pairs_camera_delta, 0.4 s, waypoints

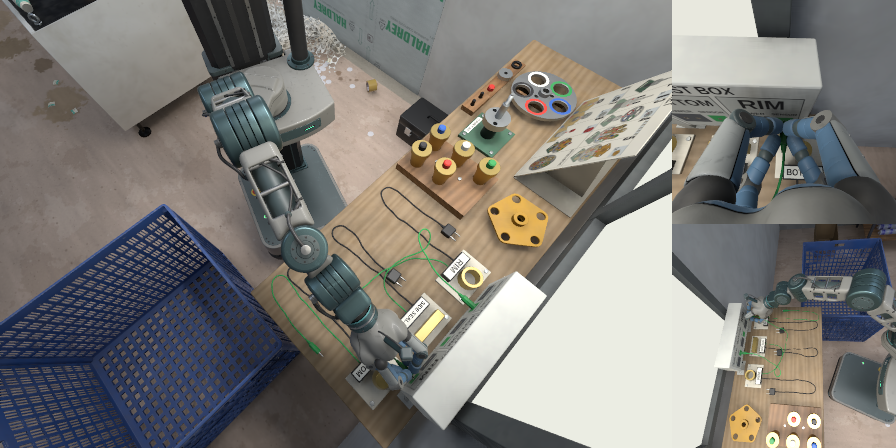R 138 286 613, 55 73 40, -82 38 43, 14, tips 0 -14 154, 11 0 153, 0 18 157, -19 0 157. Base. Camera 834, -2 -39 -92

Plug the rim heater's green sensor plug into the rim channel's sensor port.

position x=+0 y=+0 z=+1 rotation rx=-0.6 ry=+0.8 rz=-0.3 grip=+20 thumb thumb_x=+0 thumb_y=-12 thumb_z=+3 index index_x=+15 index_y=+0 index_z=+4 middle middle_x=+0 middle_y=+9 middle_z=+1 ring ring_x=-8 ring_y=+0 ring_z=+1 | base forward=+0 left=+0 turn_left=+0.0
